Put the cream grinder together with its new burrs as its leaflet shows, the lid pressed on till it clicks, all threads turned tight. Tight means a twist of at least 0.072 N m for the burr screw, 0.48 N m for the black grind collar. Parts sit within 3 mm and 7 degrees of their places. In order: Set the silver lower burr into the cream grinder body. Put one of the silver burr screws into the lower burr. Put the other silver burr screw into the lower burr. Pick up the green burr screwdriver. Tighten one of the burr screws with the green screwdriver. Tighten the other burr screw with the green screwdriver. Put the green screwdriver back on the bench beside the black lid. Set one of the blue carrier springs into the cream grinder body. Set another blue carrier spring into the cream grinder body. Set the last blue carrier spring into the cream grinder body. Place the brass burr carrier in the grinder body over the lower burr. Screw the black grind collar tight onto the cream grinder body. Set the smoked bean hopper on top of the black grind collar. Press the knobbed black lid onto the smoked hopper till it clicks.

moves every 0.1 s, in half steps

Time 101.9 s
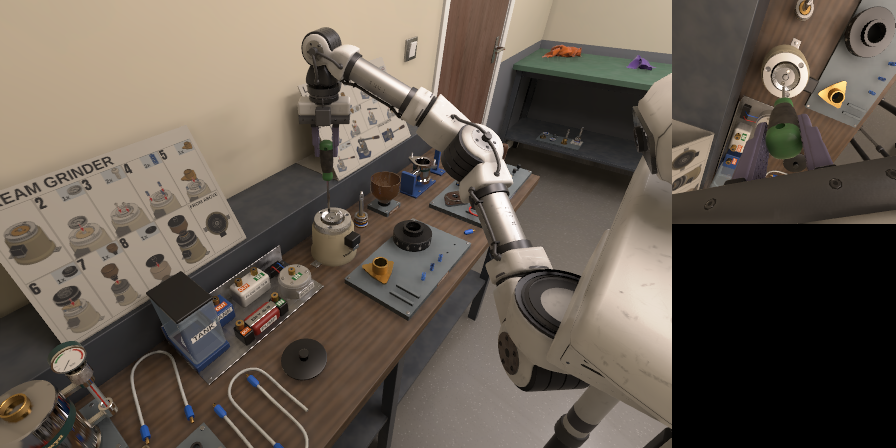C537 R494597443500600498600500498031e565578406

R500510500500476500500
hold
hold
hold
R500510500
R500520502
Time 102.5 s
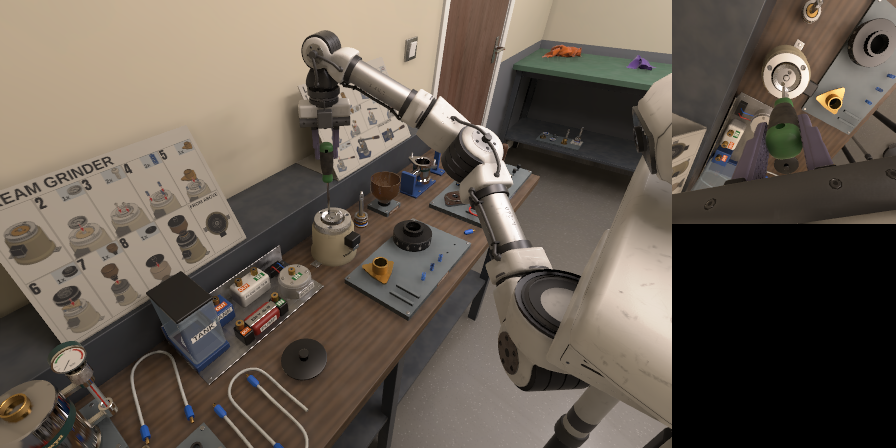C537 R494597443500600498600500505031e566579407

R500524502
R500518502500508500500
R498508500502550500500
R500502500500594500500
R498502500500622498500
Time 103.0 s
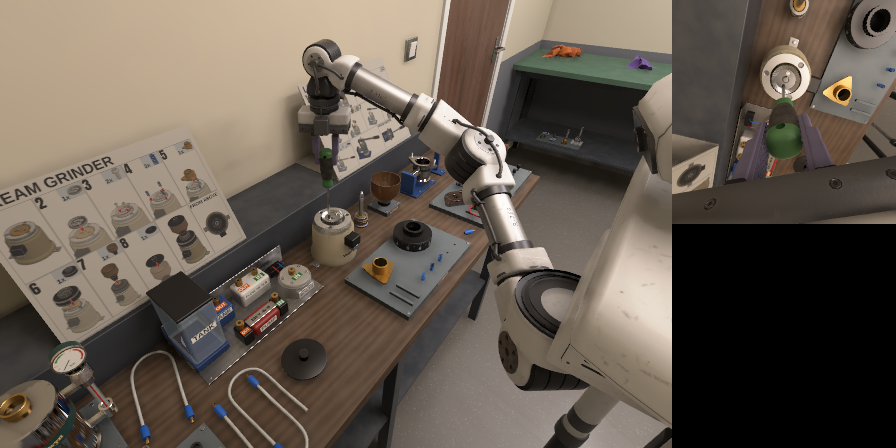C537 R493601444499600499596500474031e567580407

R498502500500628498500e508480489
R498502500500628498500
R500502500500628500500
R500502502500630500500
R500502502500630500500
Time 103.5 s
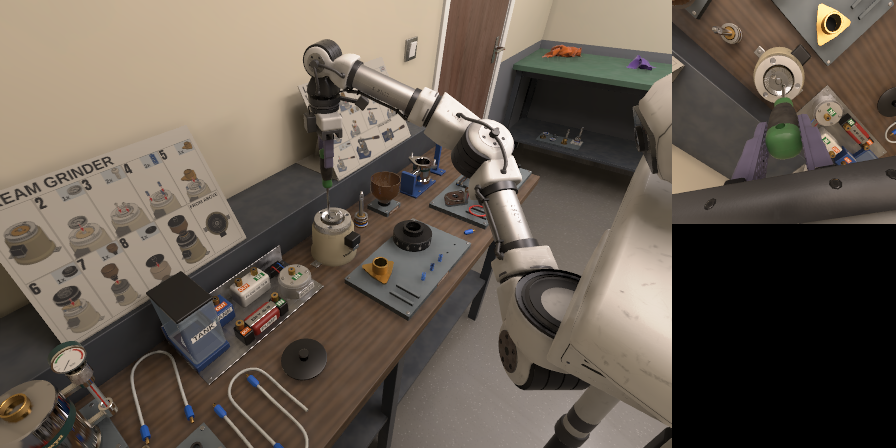C537 R493601444499600499520500402031e569576405

R500502502500628498500
R500502500500628498500
R500502500500628498500e501496496
R500502500500630500500
R500502500500630500500e498504502
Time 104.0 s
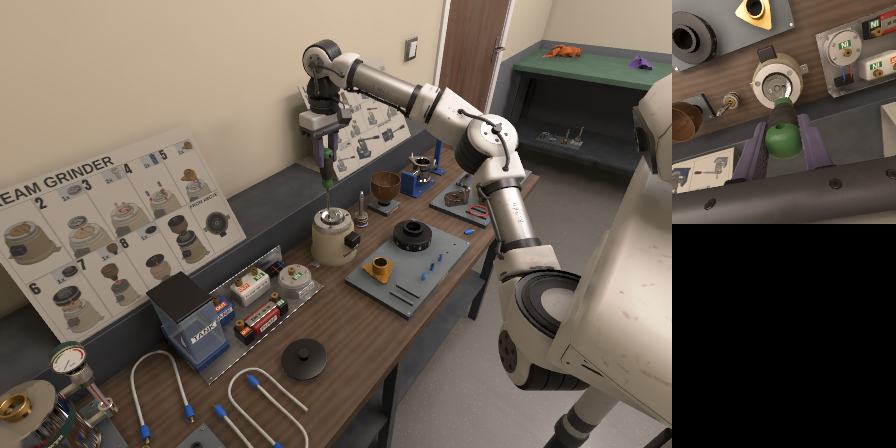C537 R493602444499600501421500439031e569573403

R500502500500630500500
R500502500498628498500e494500499
R500502500498628500500e497504504
R500502500500628500500
R502502500500628500500e500504502
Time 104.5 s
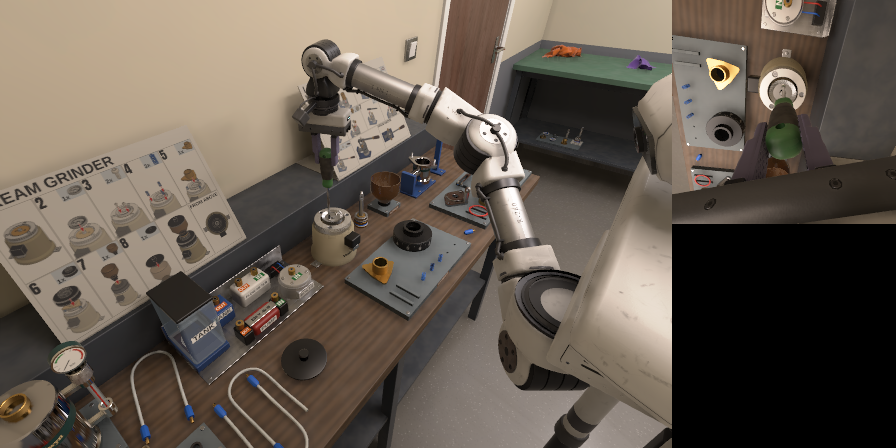C537 R493602444500600501410500543031e569572403

R500502500500630500500
R500502500498630500500e498498500
R500502498500628498500
R500502498500620500500
R500502500500580500500
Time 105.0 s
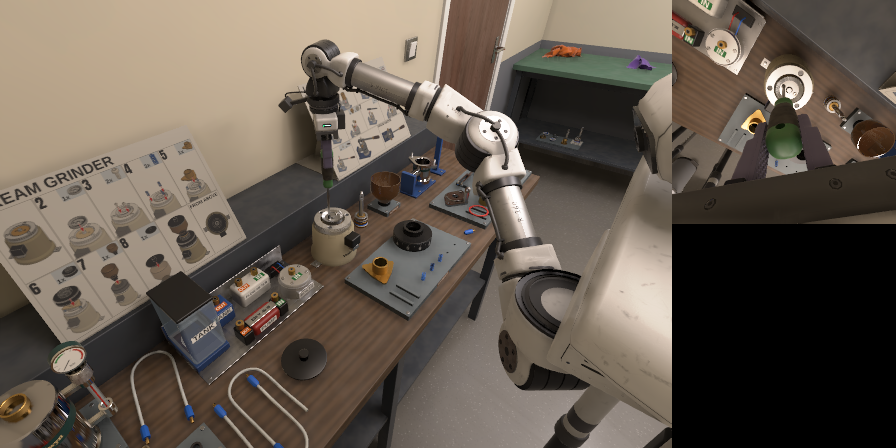C537 R494602444501600500497500600031e569570402

R500502502498534500500
hold
hold
R500502500500500500500
R500498500
R500492500
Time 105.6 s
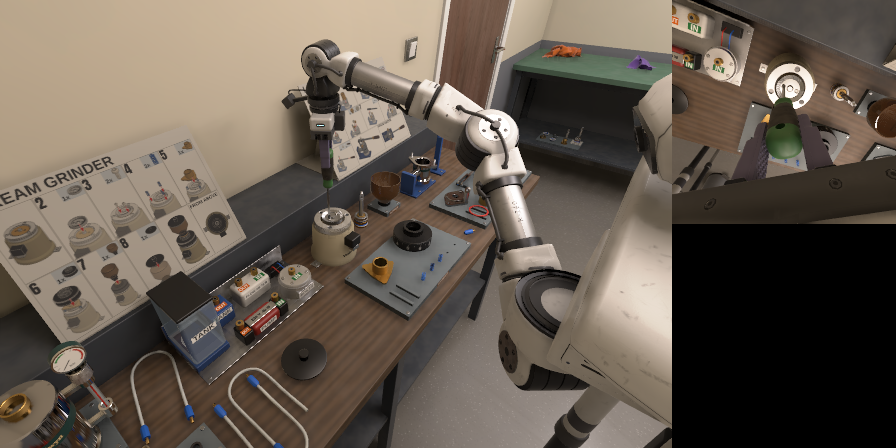C537 R494602444501600499512500599031e568570401

R500488500500476500500
R500488498500430502500
R500496500500394502500
R500502502500380500500
R500502502500380500500
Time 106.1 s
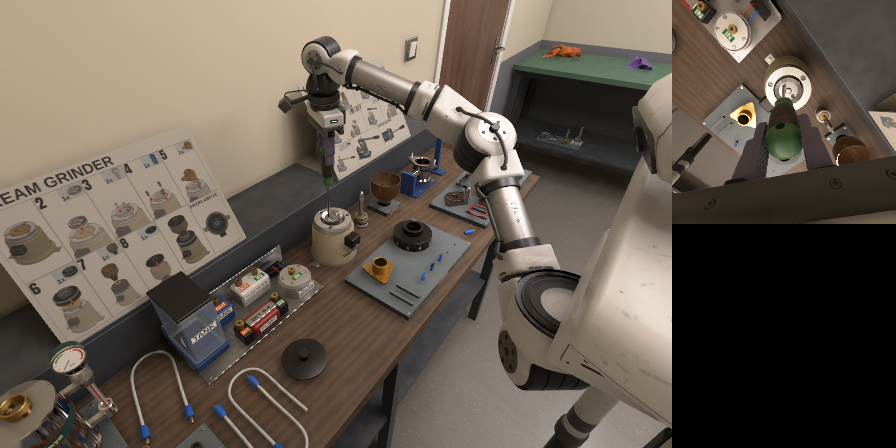C537 R494600444500600500462500593031e568572403

R498500500500380500500
R500498500500378502500
R498500500500378502500
R500500500500378502500
R498500500500378500500
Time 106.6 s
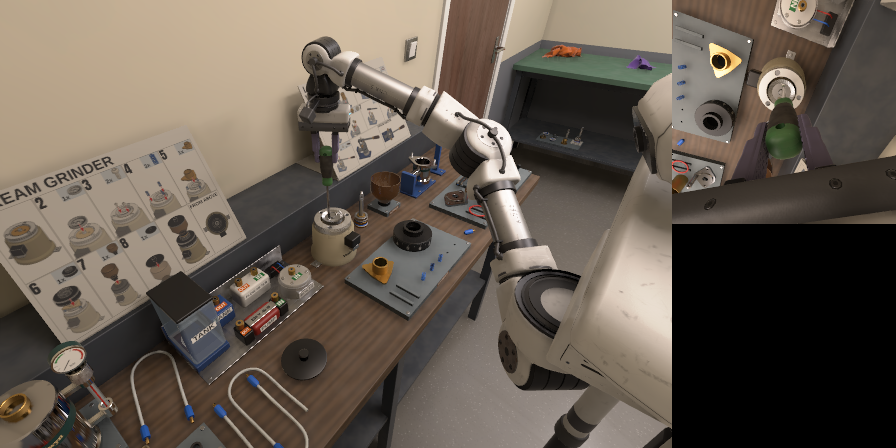C537 R493600444500600500401500514031e568576405

R500500500500378500500
R498500500500380502500
R500502500500380502500
R500500500500378502500
R500500498500378500500
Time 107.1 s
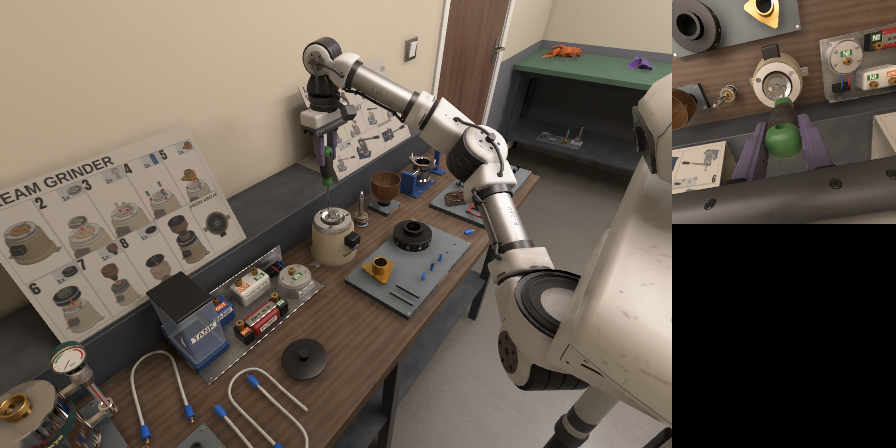C537 R493600444499600500447499415031e568580407

R498500498500378500500
R498504498500404500500
R498508500500448502500
R500510500500504500500
R502506500500554500500
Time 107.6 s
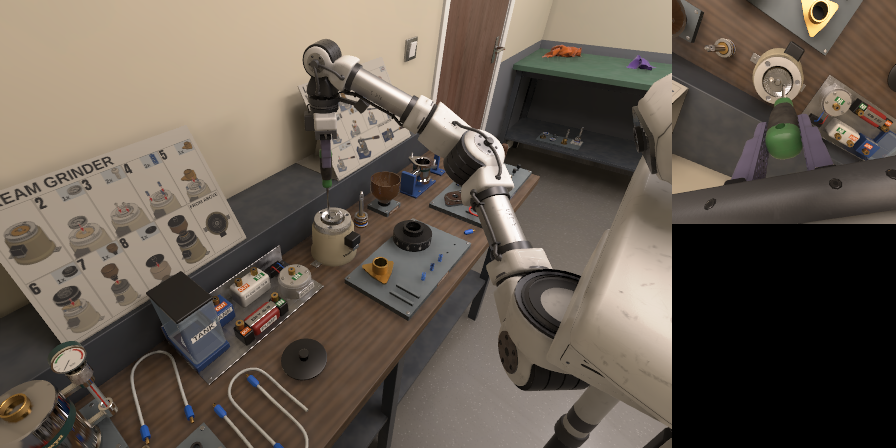C537 R493601444499600500508500400031e567582408

R502504500500586500500e504500501
R502504500498598500500
R500504500498580500500
R500504500498544500500
R500504500498516500500
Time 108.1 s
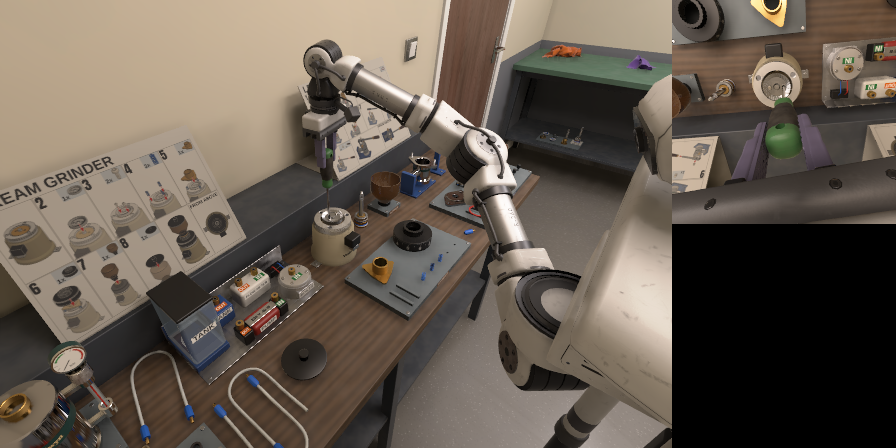C537 R493602444499600501446500416031e568581408

hold
hold
R500492500
R500484500498494500500
R505482505498458500500
